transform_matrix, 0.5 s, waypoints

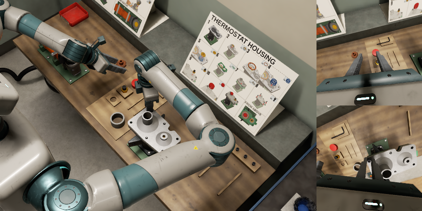R 539 -24 1031, 0 0 -100, -52 -86 0, 17. L 606 231 990, 62 -10 -78, -16 -99 1, 54. Base. Camera 32 -588 2234, 38 38 -84, 71 -70 0
right matrix: 0.856 -0.517 0.000 0.539 -0.517 -0.856 0.005 -0.024 -0.003 -0.004 -1.000 1.031; gripper: 0.017
left matrix: 0.768 -0.155 0.622 0.606 -0.115 -0.988 -0.105 0.231 0.630 0.009 -0.776 0.990; gripper: 0.054
base: 0.000 0.000 0.000

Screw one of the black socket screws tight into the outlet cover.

right matrix: 0.905 -0.426 -0.003 0.546 -0.426 -0.905 0.004 -0.034 -0.004 -0.002 -1.000 1.042; gripper: 0.018
left matrix: 0.768 -0.155 0.622 0.606 -0.116 -0.988 -0.104 0.231 0.630 0.008 -0.777 0.990
